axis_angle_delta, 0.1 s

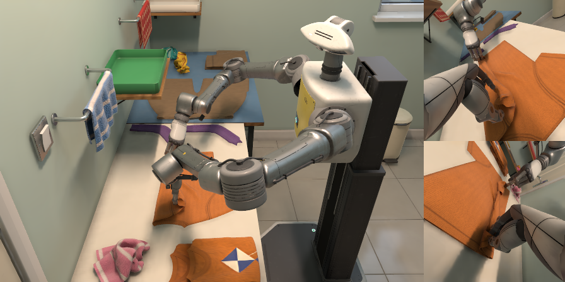R 627 -138 29, 38 -1 -93, 3 100 0, 0, tips 18 45 133, 25 61 135, 6 61 135, -11 57 131. L 586 152 62, 0 0 -100, -6 100 0, 37, tips 13 -14 134, 16 -87 136, 7 -47 80, -11 -44 71. Base. Camera 453 1150 984, 0 -82 -57, -100 0 -1

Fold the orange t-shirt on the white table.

right position: 0.0 0.0 0.0; gripper: 0.1; thumb: 0.1 1.1 -0.4; index: -0.1 -0.8 -0.3; middle: 0.0 -0.5 -0.2; ring: 0.0 0.1 0.0
left position: 0.5 -0.3 -0.7; rotation: -0.01 0.05 -1.00 0.9; gripper: 2.5; thumb: 0.1 -0.9 0.0; index: 0.0 0.8 -0.1; middle: 0.0 0.0 0.0; ring: 0.0 0.0 0.0
